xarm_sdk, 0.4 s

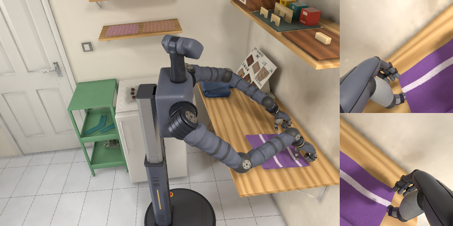R 694 -56 59, 2 0 -100, 98 19 2, 35, tips 15 21 124, 21 71 125, 4 72 125, -13 72 122, -27 74 109. L 657 186 59, 2 1 -100, -100 -9 -2, 36, tips 15 -21 125, 21 -71 126, 4 -73 126, -12 -72 122, -27 -74 109. Base. Camera 110 -1043 1103, -9 80 -59, 100 6 -7
right.set_servo_cartesian([694.2, -55.8, 59.2, 179.1, 0.4, 101.2])
right.set_gripper_position(309)
right.move_thumb(15.2, 21.4, 124.3)
right.move_index(20.6, 70.6, 125.4)
right.move_middle(3.9, 72.1, 125.3)
right.move_ring(-12.7, 71.7, 121.9)
right.move_little(-27.4, 74.0, 109.2)
left.set_servo_cartesian([657.2, 185.8, 59.3, -178.8, 0.2, -84.8])
left.set_gripper_position(316)
left.move_thumb(14.7, -21.1, 124.5)
left.move_index(20.9, -70.8, 125.6)
left.move_middle(4.2, -72.9, 125.6)
left.move_ring(-12.3, -72.2, 121.7)
left.move_little(-27.4, -74.0, 109.3)
base.move(0.0, 0.0, 0.0)

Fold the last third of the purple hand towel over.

right.set_servo_cartesian([708.6, -55.4, 45.3, 179.6, -0.1, 100.3])
right.set_gripper_position(252)
right.move_thumb(15.2, 25.1, 123.9)
right.move_index(20.7, 68.2, 124.9)
right.move_middle(3.9, 70.3, 124.8)
right.move_ring(-12.8, 70.8, 122.0)
right.move_little(-27.3, 74.0, 109.1)
left.set_servo_cartesian([672.2, 188.8, 45.8, -179.1, 0.3, -84.5])
left.set_gripper_position(281)
left.move_thumb(14.8, -23.8, 124.3)
left.move_index(20.9, -69.3, 125.4)
left.move_middle(4.2, -70.7, 125.0)
left.move_ring(-12.3, -70.6, 121.7)
left.move_little(-27.3, -72.8, 109.2)
